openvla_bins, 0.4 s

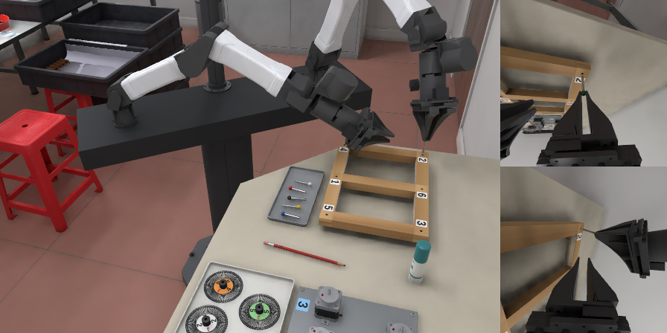R 330 -72 1065, 86 50 5, 43 -69 -58, 15. L 426 -73 1075, 8 99 13, 100 -8 1, 8. Camera 703, -5 -80 -60

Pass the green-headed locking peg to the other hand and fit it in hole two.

128 128 128 128 128 128 49 128 130 130 128 128 128 13
